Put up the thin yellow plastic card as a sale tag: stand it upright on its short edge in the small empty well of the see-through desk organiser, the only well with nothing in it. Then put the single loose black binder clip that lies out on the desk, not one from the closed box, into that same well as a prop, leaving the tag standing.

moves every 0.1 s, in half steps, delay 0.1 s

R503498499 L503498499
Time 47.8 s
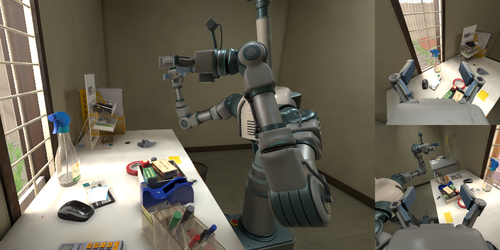C515 R484506515505507400402519497096e505577568 L488497393406507534535511593096e559559337

R502504496501502498500
R501512494503506495500
R495532493508514490500
R489554494512524486460
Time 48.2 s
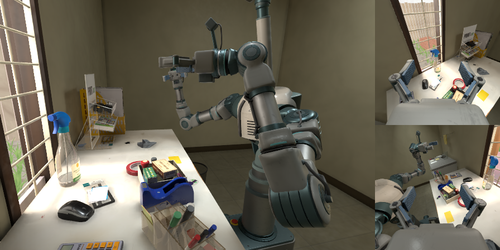C515 R484509514500510400403523502096e508580569 L488497393406508534535511593096e559559337

R483574502514528483460
R478586511516532479460e553546520
R474592518517534477460
R474594518517534477471
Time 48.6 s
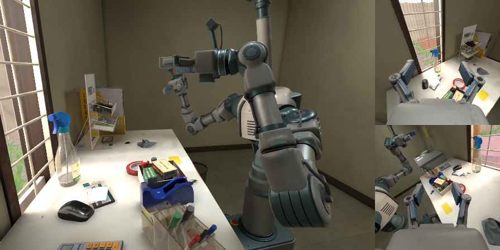C515 R479528515480522405411536527045e519589574 L488497393406508534535511593096e559559337

R474592518517532477500
R474592518517532477500
R476588519518532480500e547528506
R477584517517530482500e542526503
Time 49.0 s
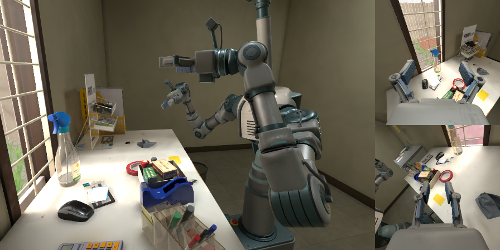C515 R473548519463538415427544552036e531597577 L488497393406508534535511593096e559559337

R483566514513524484500e532516504
R491544509509518489500e520508504
R495520504506510494500e508502502 L503496499
R499506502
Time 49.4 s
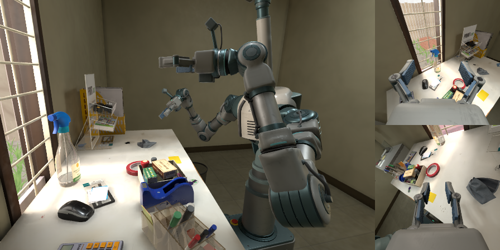C515 R470560522455547424439546564036e537600578 L488497393406508534535511593096e559559337

hold
hold
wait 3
R505494498
hold
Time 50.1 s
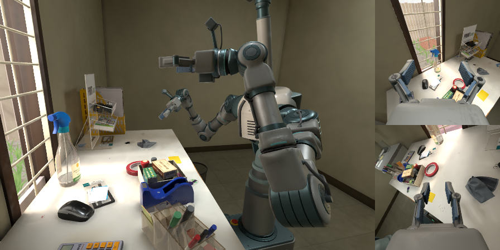C515 R470560522455548424439546565036e537599578 L488497393406507534535511593096e559559337

R503494499
hold
hold
hold
B500506500
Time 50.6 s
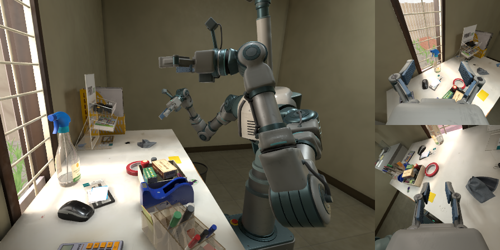C515 R470559522455548424439546565036e536599578 L488497393406507534535511593096e559559337

B500517500
B500530499
B501542498
B501551498
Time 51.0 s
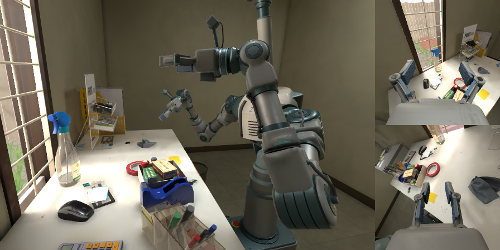C515 R472560515455547424439546564036e539599567 L489496387406508534535511593096e563560326

B500558499
B500562499
B501564498
B501563498
